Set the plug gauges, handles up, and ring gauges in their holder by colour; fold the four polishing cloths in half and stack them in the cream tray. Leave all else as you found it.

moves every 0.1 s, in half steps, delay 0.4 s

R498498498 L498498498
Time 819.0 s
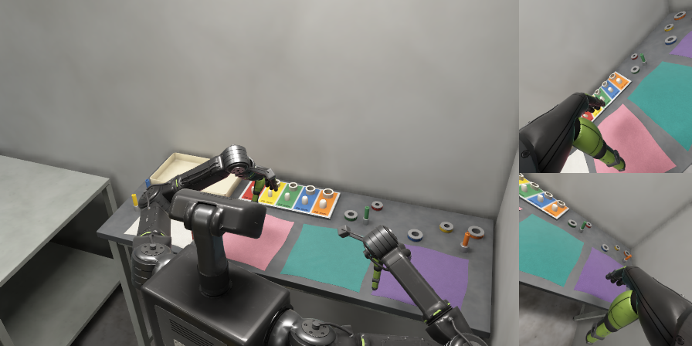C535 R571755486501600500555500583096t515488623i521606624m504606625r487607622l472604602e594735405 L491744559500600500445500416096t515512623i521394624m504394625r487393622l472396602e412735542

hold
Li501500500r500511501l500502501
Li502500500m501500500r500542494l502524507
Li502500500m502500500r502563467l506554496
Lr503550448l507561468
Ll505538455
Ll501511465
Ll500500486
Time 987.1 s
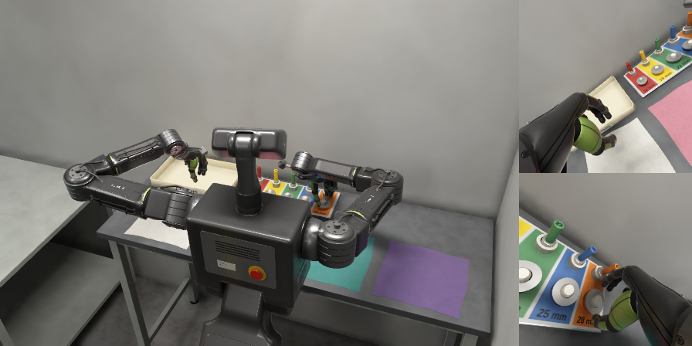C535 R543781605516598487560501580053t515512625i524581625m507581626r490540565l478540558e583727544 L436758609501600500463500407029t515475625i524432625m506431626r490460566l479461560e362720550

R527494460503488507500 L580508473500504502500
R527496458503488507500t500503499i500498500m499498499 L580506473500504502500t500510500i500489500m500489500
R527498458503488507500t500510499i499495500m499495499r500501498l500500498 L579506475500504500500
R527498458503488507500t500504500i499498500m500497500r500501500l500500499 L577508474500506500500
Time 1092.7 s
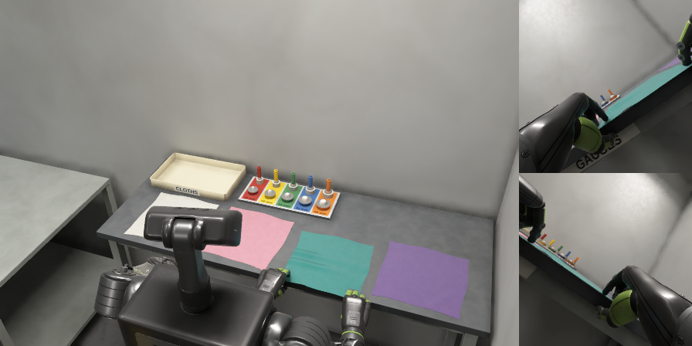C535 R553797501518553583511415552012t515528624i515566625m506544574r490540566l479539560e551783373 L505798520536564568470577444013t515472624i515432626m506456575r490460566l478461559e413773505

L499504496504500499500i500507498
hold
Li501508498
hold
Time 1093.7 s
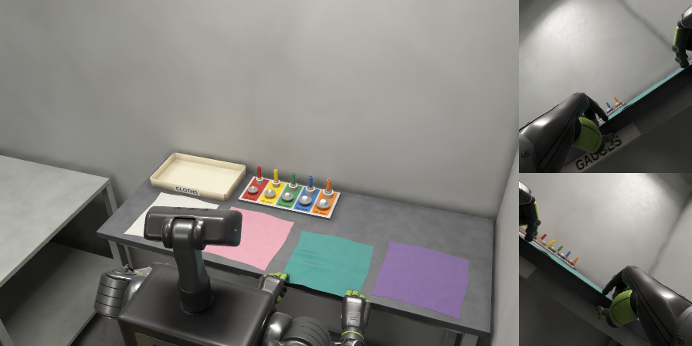C535 R553797500518553583511415552012t515528624i515566625m506544574r490540566l479539560e551783373 L505799518539553575475585453013t515472624i515432626m506456575r490460566l478461559e413775503

R500490502t500504500i500499500 L499490504t500496500
R500488502t500504500i499500500 L500490502t500496500
R498488502t500504500 L498490502t500496500
R498490502t500502500 L497490504t500499499i500503499
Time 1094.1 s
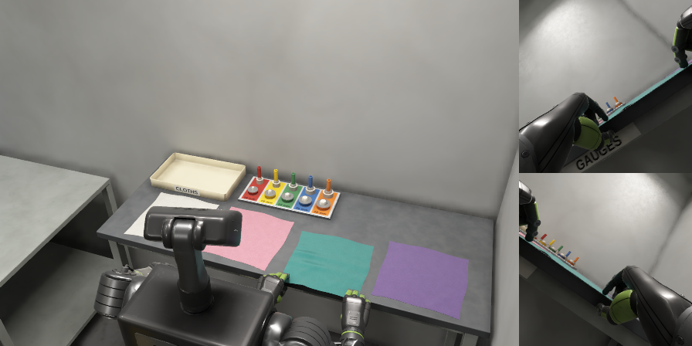C535 R553797500518553583511415552007t515533624i515567625m506544574r490540566l479539560e551783373 L505799518539554575475584453008t515467625i515432626m506456575r490460566l478461559e413775503

R500490502502500500500t501503499i501495499r500500499l500500499 L499490504t500495498i501507499m500500499r500499499l501499499
R500490502t501507497i502491498m500499498r500500497l500500498 L499490504t500493497i501508498m500500497r500499498l501499498
Ri501492498m500500497l500500497 Lm500500497r500500497l501500497
Rm500500497r500500497 Lt501492497m500500497r500500497l500500497
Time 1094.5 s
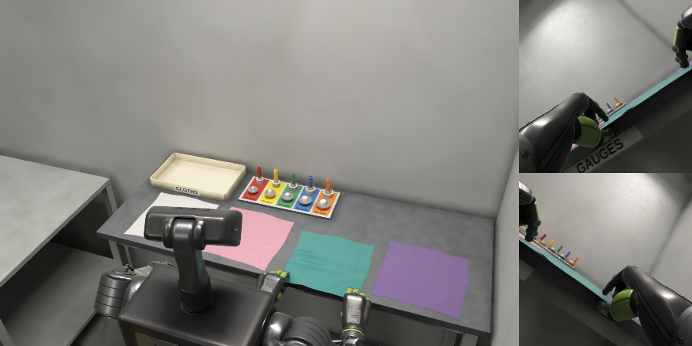C535 R553795501518553583511415552003t515537625i515566625m506544574r490540566l479539560e552783373 L505797519539554575475584452004t515463625i515433626m506456575r490460566l478461559e413774504

Rm500500497r500500497l500501498 Lt501493498i500501500m500500497r500500497
Rm500500497r500501498l500501498 Lm500500497r500499498l500499498
Rr500501498
Rt500505499 Lr500499499
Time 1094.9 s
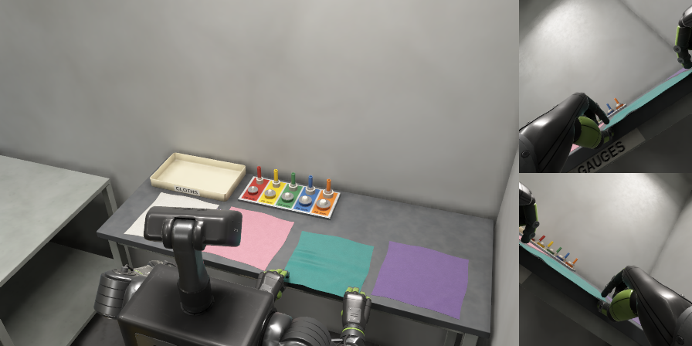C535 R553794501518553583511415552000t516538624i516558624m506544571r490540564l479539557e552783373 L505796519539554575474584452000t515463624i516441624m506456572r490460563l479461557e413774504

Lt500493498m500500499
hold
Li500501500
Rt500505498
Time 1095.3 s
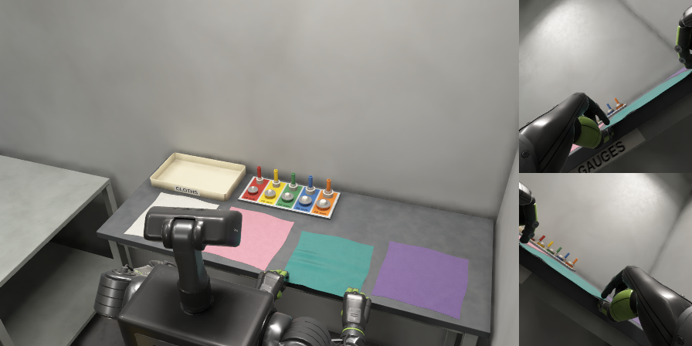C535 R553794501518553583511415552000t516539624i516557623m506544568r490541561l479540555e552783373 L505796519539554575475584452000t515462624i516442624m506456568r490459561l479460555e413774504

hold
hold
Lt500493498
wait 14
Lt501493498
hold
hold
hold
R498496500 L498496502
R498494500
R498494500t500504499 L498494502t500493498
R498494502m500500499r499501499l500501499 L498492502
Rt500501500i500501501m500500498l500501498 L497492504
R498496502r500501499
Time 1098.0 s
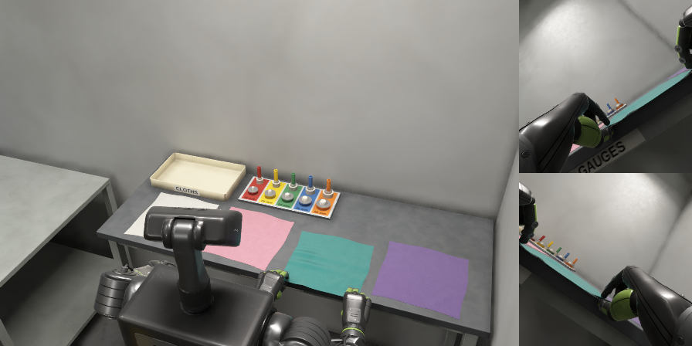C535 R553793500518553583511415552000t516541623i516557623m506544568r490541561l479540555e552782373 L505796519539554575475584452000t515461624i516442624m507456568r490459560l479460555e413774504

Rt500503499r500500499 Li500501500
Rt500504499i500498499m500500499r500500499
Rr500500499
hold
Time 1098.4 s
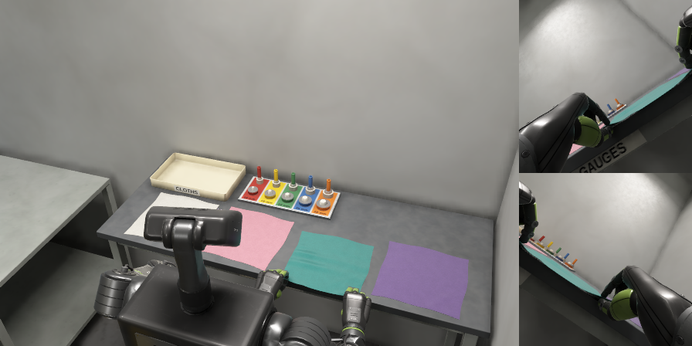C535 R553793500518553583511415552000t516541623i516558624m507544566r490542559l478541553e552782373 L505795519539554575474584452000t516459624i516443624m506456568r490459560l479460555e412773504

hold
Rm500500501r500500501l501500501
hold
hold
Rm500500501
Ri500499500
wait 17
R498496500 L498496502
R498494500r500499501 L498494500
R498494500 L498494500
R498494500 L500494500t500495499
R498492500t500504498i500497499r500500499 L500492502
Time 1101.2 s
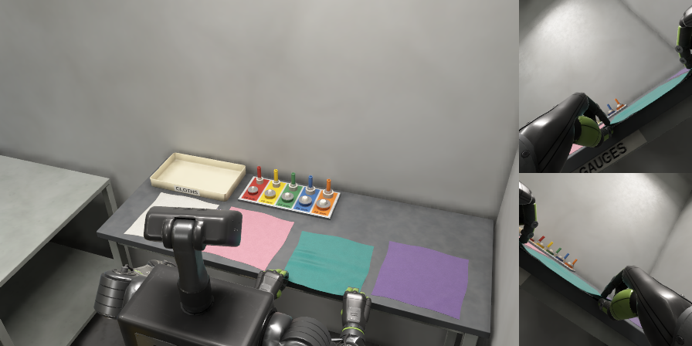C535 R553793500518553583511415552000t515542623i516557624m507544567r490542560l479541554e552782373 L505795519539554575475584452000t516459623i516443624m507456568r490459560l479460555e412773504

Rt500502499i500499500m500500498r500501498l500500499 L498492502i500501500
L498496500t500495498i500503499
Lt501494498i501505499r500500499
R498496500 Lt501494498i501506498m500499498r500499498l500499498
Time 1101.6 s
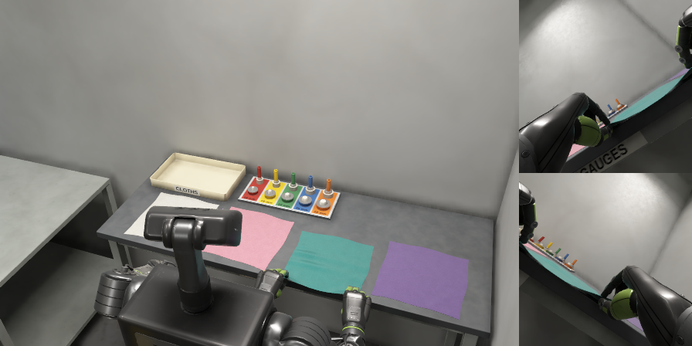C535 R552791500518553583511415552000t515543623i516557624m507544567r490541560l479541554e553782373 L505793519539554575475584453000t515457623i516442624m507456568r490459560l479460555e412773504

Lt500497499i500502499
Lr500499498
Lm500500499
hold
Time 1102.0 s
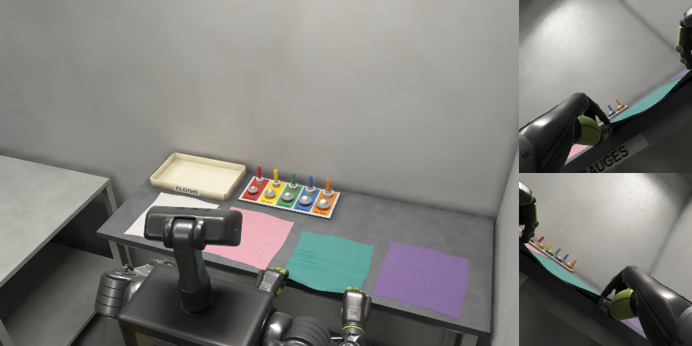C535 R553791500518553583511415552000t515543623i516557624m507544566r490542559l479541553e553781373 L505793519539554575475584453000t515456623i516442624m507456567r490458560l478459554e412773504

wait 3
L496496499
hold
hold
L498498500
hold
hold
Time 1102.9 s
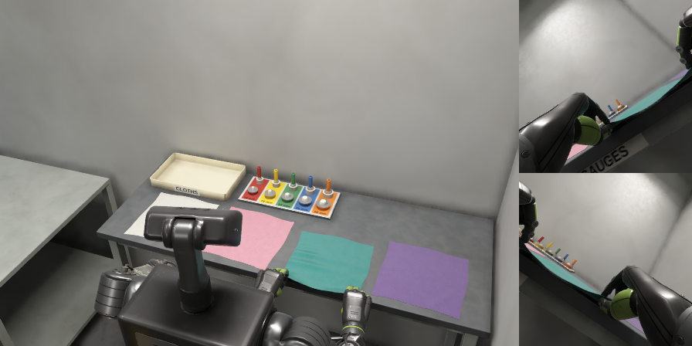C535 R553791500518553583511415552000t515543622i516557624m507544566r490542559l479541553e553781373 L505793519539554575475584453000t515455623i516442624m507455565r490458558l478459553e412773504

hold
R499492504498500500500 L500492502498500500500
R501486508496500501500 L501486506e502488511
R502478512494500501500 L502480511496500501500
R502476514492500501500 L504476515493500503500
R505468517491500503500 L503468517491500505500
R507462521489500502500 L505462521491500507500
R506458525488500502500r500500499 L506460523489500506500
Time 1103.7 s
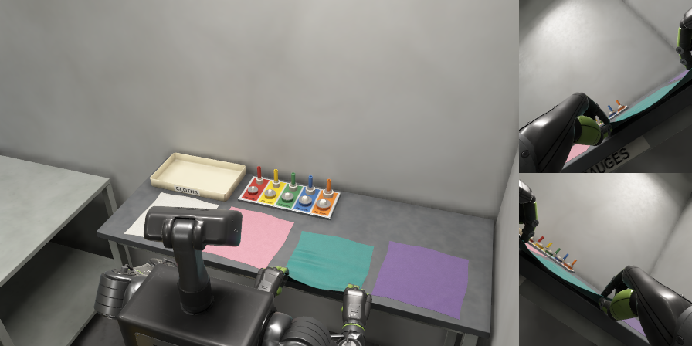C535 R553790501517554582511416553000t515543622i516557624m507544566r490542559l479541553e556780374 L505792519539554574475584452000t515455623i516442624m507455565r490458558l478459553e413772505

R506456525488500502500t500502500l500500499 L508456524489500504500e505468521
R506456523488498502500m500500499 L507458521489500504500
R507460521488498502500 L505460519491502505500
R503468517489500502500 L503468517491502505500
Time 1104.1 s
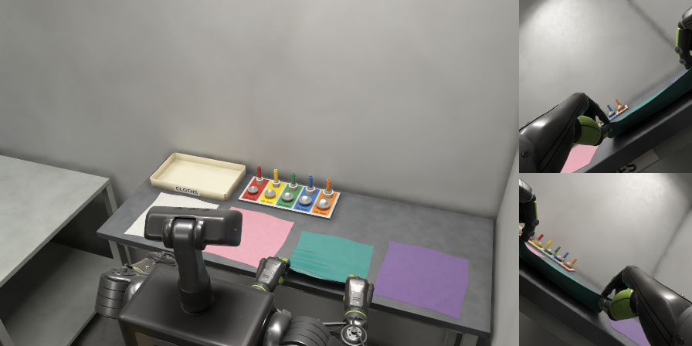C535 R554783506516561578512420559000t515543622i516557624m507544566r490542559l479541553e570771383 L507785524536561570471579446000t515455623i516442624m507455565r490458558l478459553e412767509

R502474512491500503500 L504474513493500503500
R501480508t500502499 L503480509496500501500
R501484506498500500500 L501486506498500502500
R500490502498500500500 L497490504
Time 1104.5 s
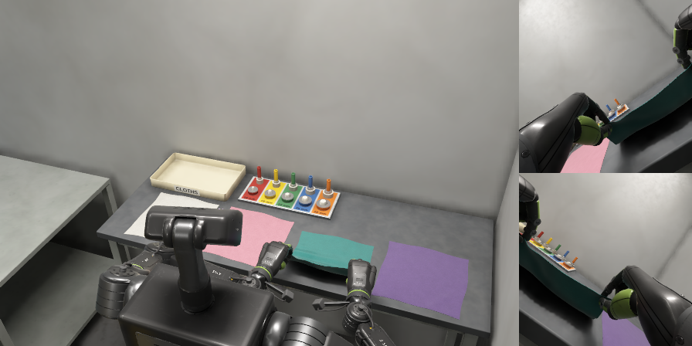C535 R556776510515567573513426566000t515544623i516557624m507544565r490542558l478541552e577764389 L508777528535567566469574441000t515455623i516442624m507455565r490458558l478459553e413762512

R498494502
R498496500 L498496500
hold
hold
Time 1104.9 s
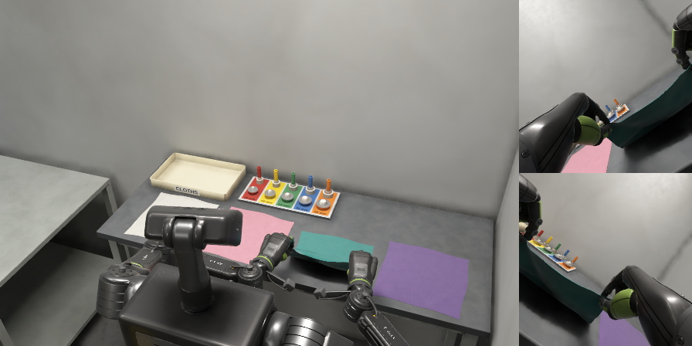C535 R557771512514571569514429569000t515544623i516557624m507544565r490542558l478541552e580760393 L509773531533570563467571438000t515455623i516442624m507455565r490458558l478459553e414759514

hold
hold
R499492504498500500500 L499492504498500500500
R501486508498500502500 L501486508496500501500
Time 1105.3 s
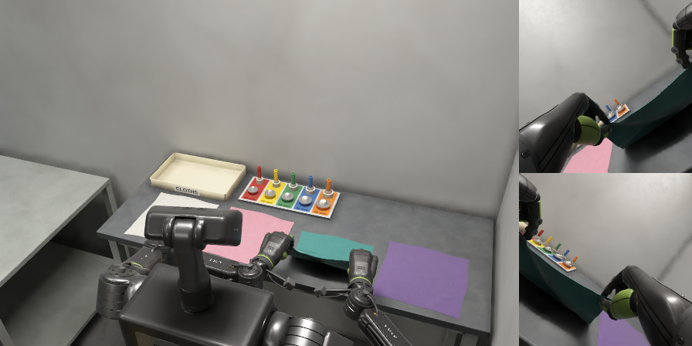C535 R557771513514571569514429569000t515544623i516557624m507544565r490542558l478541552e580760393 L509773531533570563467571438000t515455623i516442624m507455565r490458558l478459553e414759514

R504478515496500501500 L502480514495500503500
R505474519494500501500 L505476517495500503500e506478511
R506468523492500501500 L508468524493500503500e508472513
R510464528491500503500m500500501 L510462528491500505500e508470513
R511458532491500503500 L509458532491500505500e508468512
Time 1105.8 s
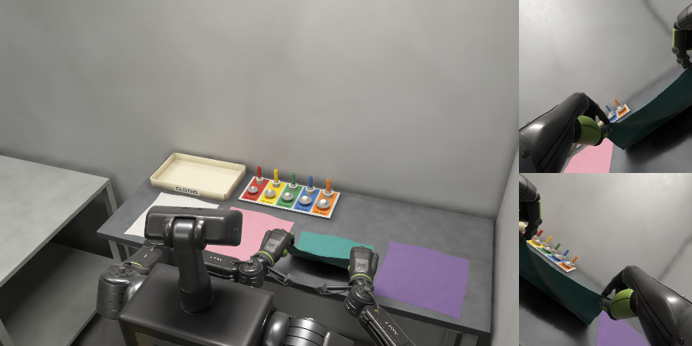C535 R558769514514572568514431571000t515544623i516557624m507544565r490542558l478541552e581759396 L510771533532572561466569436000t515455623i516442624m507455565r490458558l478459553e414758514

R511456534489500502500 L511458534491500505500e510466512
R511454534489500502500 L511456534489500504500
R509454534489500502500 L511456534489500504500
R509452534489500502500 L511454532491500505500
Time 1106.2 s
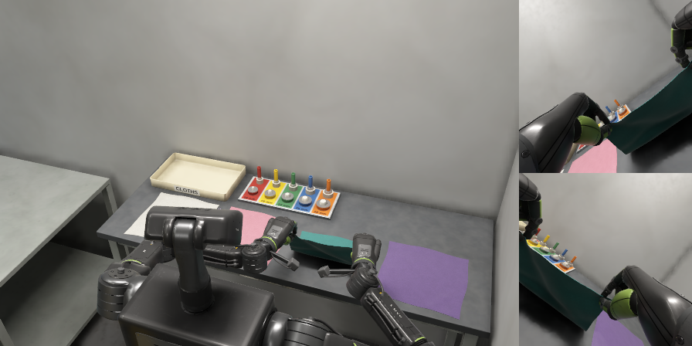C535 R560763520513576563516435575000t515544623i516558624m507544565r490542558l478541552e583756402 L512765538530576557465565433000t515455623i516442624m507455565r490458558l478459553e415753517

R509452532489500502500 L509454530491500505500
R508450526491500503500 L508450526491502505500
R507450521491500503500 L506448523491502505500e511458508
R503446517491500503500 L503446517491500505500e515456507
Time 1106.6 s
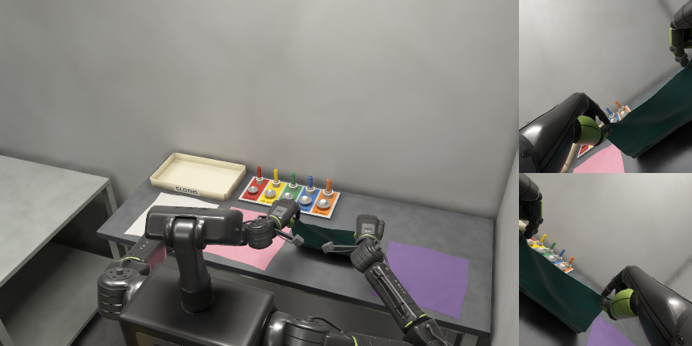C535 R563754527512581557517442580000t515544623i516558624m507544566r490542558l478541552e585752412 L515756546527581551463558428000t515455623i516442624m507455565r490458558l478459553e418746519

R502444512492500501500e500466536 L502444512493500503500e515460505
R500442510492500501500 L501444508493500503500
R497444508494500501500 L497446508493500503500
R489450506494500501500 L489452506493500503500
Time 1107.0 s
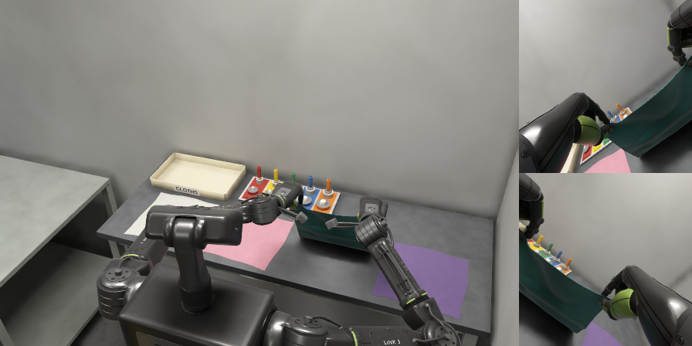C535 R565744533510586551518448584000t515544623i516558624m507544566r490542558l478541552e585747423 L517745552524586545460551424000t515455623i516442624m507455565r490458558l478459553e421738521

R481456507494500501500 L481456507495500503500
R470464509 L472464511498500502500
R463472512498500500500 L463472512498500502500
R455478513498500500500 L453480512
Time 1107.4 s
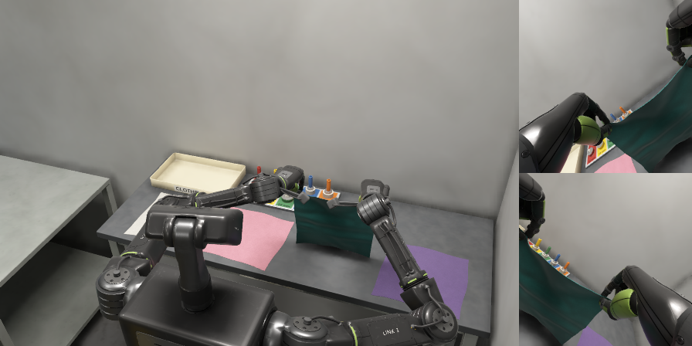C535 R565731535509589545519454587000t515544623i516558624m507544566r490542558l478541552e584738432 L517733554522589540459545421000t515455623i516442624m507455565r490458558l478459553e424728521

R447482511 L447484511
R443484511 L445486513498500500500e455494505
R443486513 L445488513
R445488513498500500500 L445486511
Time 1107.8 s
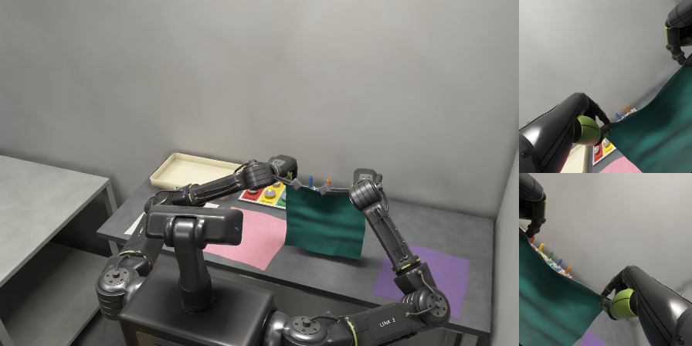C535 R559726537509590543518456588000t515544623i516558624m507544566r490542558l478541552e582736438 L511727556520590538458543420000t515455623i516442624m507455565r490458558l478459553e421725522

R447488513 L445488511
R449488512 L447490511
R452488510e479484531 L454490511500500502500
R462490508 L462490508
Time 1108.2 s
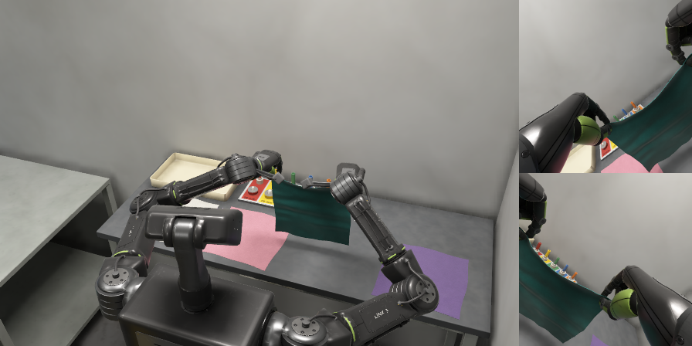C535 R547723540509590542518457588000t515544623i516558624m507544566r490542558l478541552e578734447 L499725559520590537458543420000t515455623i516442624m507455565r490458558l478459553e411725523

R471492503 L471490505
R479494503 L479494505
R486494502 L486496502
R490496500500500502500 L492498501
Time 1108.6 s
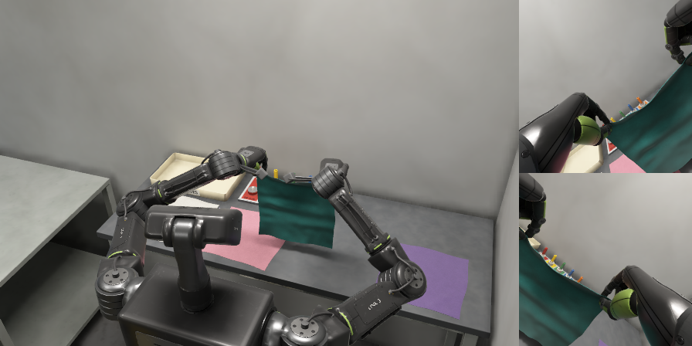C535 R537721543509590542518457589000t515544623i516558624m507544566r490542558l478541552e573731455 L489723562520591537458542420000t515455623i516442624m507455565r490458558l478459553e402725523

L494498499
hold
hold
hold
